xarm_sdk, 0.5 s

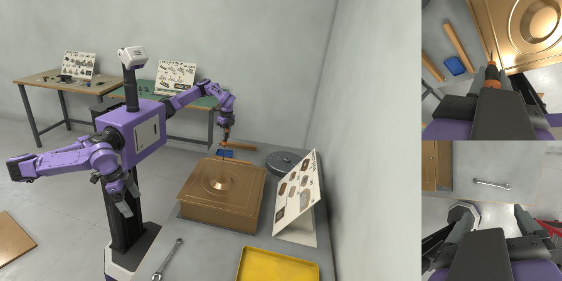R 377 -408 274, 34 16 -93, 42 -91 0, 94. L 445 263 263, 0 0 -100, -31 -95 0, 30. Base. Camera 942 -961 941, -38 80 -47, 89 45 3
right.set_servo_cartesian([377.2, -407.8, 274.3, 180.0, -21.9, 25.0])
right.set_gripper_position(846)
left.set_servo_cartesian([444.6, 263.1, 263.1, 179.7, 0.0, -18.1])
left.set_gripper_position(269)
base.move(0.0, 0.0, 0.0)

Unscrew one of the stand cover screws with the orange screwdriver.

right.set_servo_cartesian([377.1, -407.9, 274.3, 180.0, -21.9, 25.0])
right.set_gripper_position(850)
left.set_servo_cartesian([444.9, 263.7, 264.4, 179.9, 0.4, -84.8])
left.set_gripper_position(2)
base.move(0.1, 0.0, 0.0)
